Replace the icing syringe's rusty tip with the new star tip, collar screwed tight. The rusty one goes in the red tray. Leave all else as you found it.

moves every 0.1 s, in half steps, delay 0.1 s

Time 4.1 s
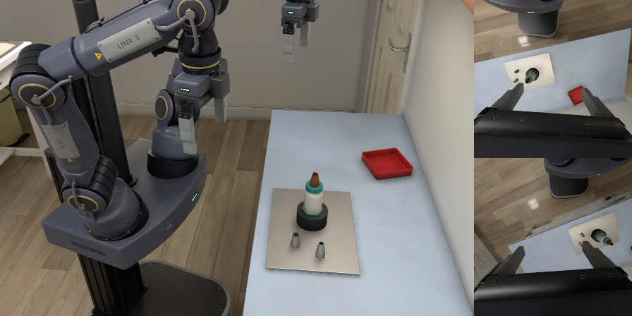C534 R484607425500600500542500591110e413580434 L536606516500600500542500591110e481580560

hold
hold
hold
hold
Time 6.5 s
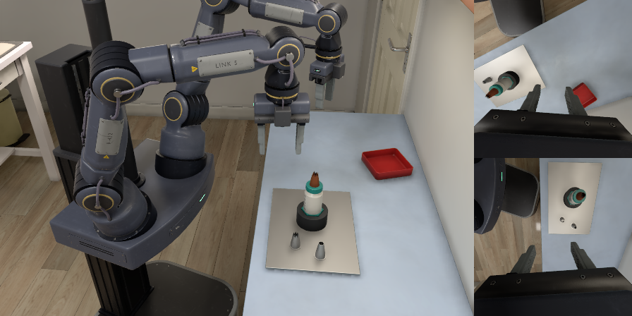C534 R520638456499600499600500491067e443583443 L556650531500600500561500580046e486582566

R560558559500568500500 L515542516500506500500
R562558560499568499500 L508530512
R556552554500562497500 L502514506
R550548550500556497500
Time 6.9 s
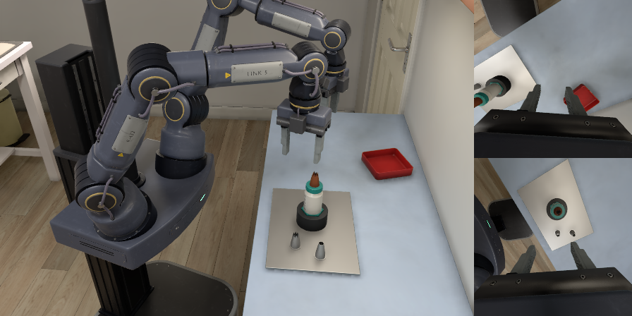C534 R535652470499600499581500441067e460590455 L560661535500600500564500577046e490583565

R538534536501544499500
R521522524500528500500
R509510510500514500500
hold
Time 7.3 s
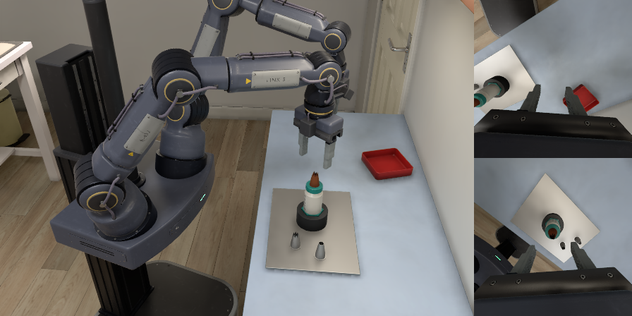C534 R542659477499600500562500421067e466594461 L560661535500600500564500577046e490583565

hold
hold
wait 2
R496498498 L496496498
R495498497
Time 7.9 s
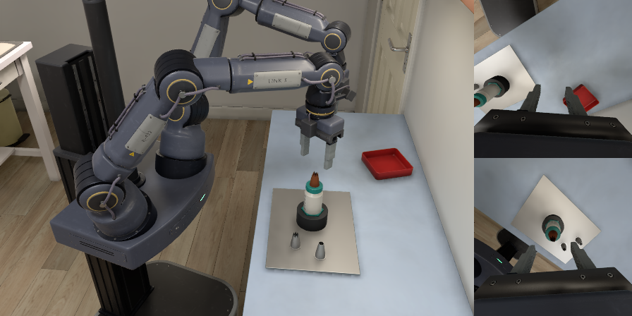C534 R542659477499600500561500421067e466594461 L560661535500600500564500577046e490583565

hold
R496498498
R497498500
R497500500
R499518501
R501538501501502499500
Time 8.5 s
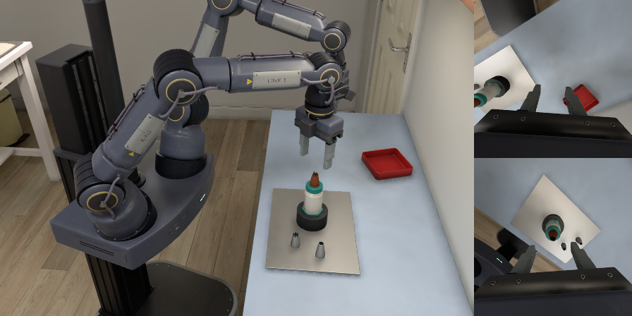C534 R542659477500600500561500421067e466594461 L560661535500600500564500577046e490583565

R501564501
R499576499
R496570498
R497550500
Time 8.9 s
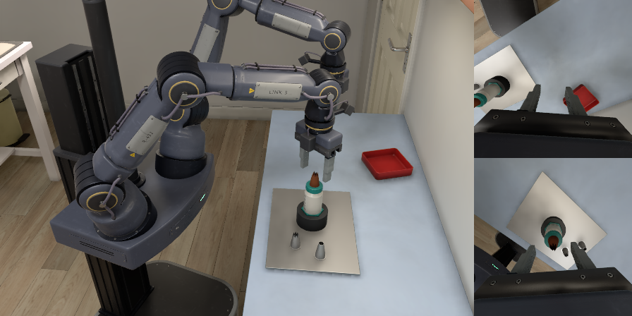C534 R543673478500600500561501420067e468596461 L560661535500600500564500577046e490583565

R497536500
R497526500
R497514500
hold
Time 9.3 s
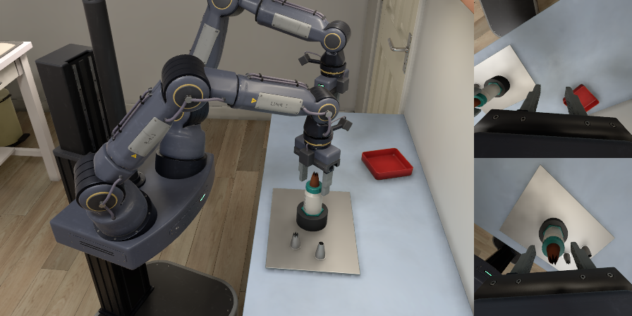C534 R542680478500600500561500420067e470597461 L560661535500600500564500577046e490583565

hold
R497498497499498499467
hold
R497498500500500500500
hold
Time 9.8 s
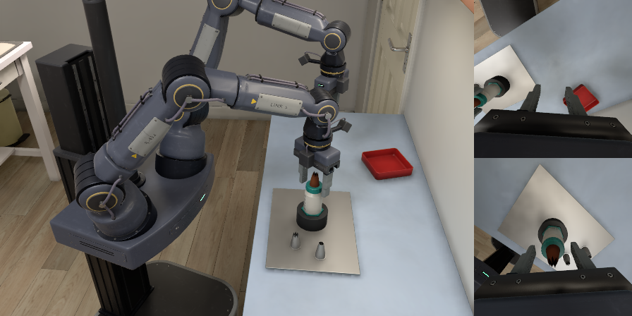C534 R542680477500600500561500421064e469597461 L560661535500600500564500577046e490583565

hold
hold
hold
hold
R497498500500484500500e503504489
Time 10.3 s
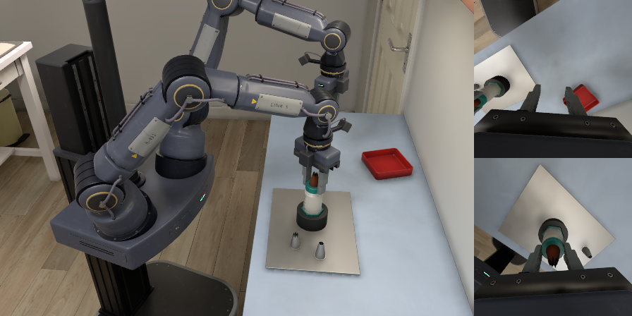C534 R542680478500600500561500421040e469597461 L560661535500600500564500577046e490583565

R499498499500456500490
R497498497500426500500
R497498500500402500500
R497498500500386500500
